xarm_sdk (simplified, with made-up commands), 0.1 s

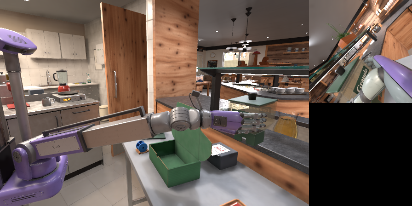R 833 -526 325, 98 22 -1, 22 -98 0, 93, tips 14 -11 121, 21 111 114, 4 108 122, -12 111 115, -28 101 99. Base. Camera 343 -913 482, 35 91 -21, 93 -36 -1
arm.set_servo_cartesian([832.7, -525.6, 325.1, 162.1, -89.3, 30.5])
arm.set_gripper_position(850)
arm.move_thumb(14.5, -11.4, 121.3)
arm.move_index(21.5, 110.5, 114.3)
arm.move_middle(4.1, 108.3, 122.2)
arm.move_ring(-12.5, 111.0, 115.4)
arm.move_little(-28.4, 100.9, 98.8)
base.move(0.0, 0.0, 0.0)

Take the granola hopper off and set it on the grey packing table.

arm.set_servo_cartesian([832.7, -550.1, 271.2, 159.1, -89.4, 34.2])
arm.set_gripper_position(828)
arm.move_thumb(13.4, 30.6, 120.3)
arm.move_index(20.9, 86.6, 120.1)
arm.move_middle(5.0, 81.3, 124.2)
arm.move_ring(-12.5, 104.0, 118.4)
arm.move_little(-28.9, 99.4, 99.9)
base.move(0.1, 0.2, 0.0)
